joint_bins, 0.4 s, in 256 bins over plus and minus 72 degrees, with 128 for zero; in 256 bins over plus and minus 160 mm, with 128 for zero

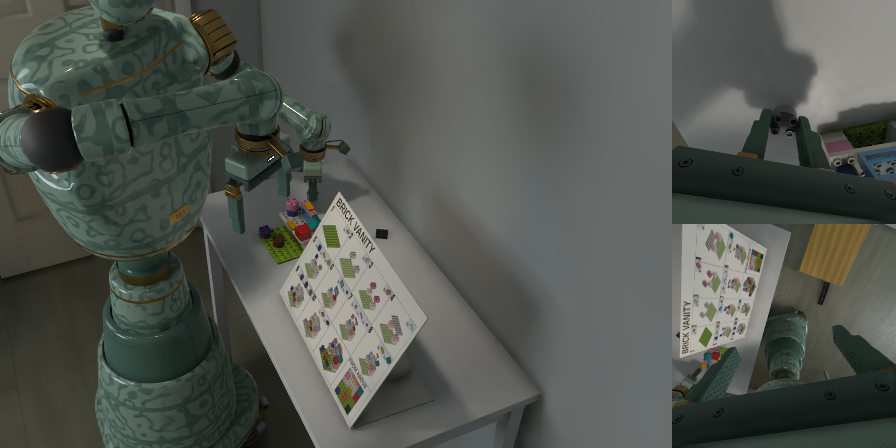R joints 126 24 -105 88 -96 109 -154, 465 -102 512, 0 0 -100, 0 -100 0, 110. L joints -42 38 19 109 67 -85 58, 154 474 50, -1 0 -100, 58 -82 -1, 30. Torso joints 418. Base. Camera 1122 -869 1302, -43 64 -63, 83 56 2

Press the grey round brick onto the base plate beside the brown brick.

128 128 128 128 128 128 128 255 120 134 136 161 143 102 181 1 127 128 128 128
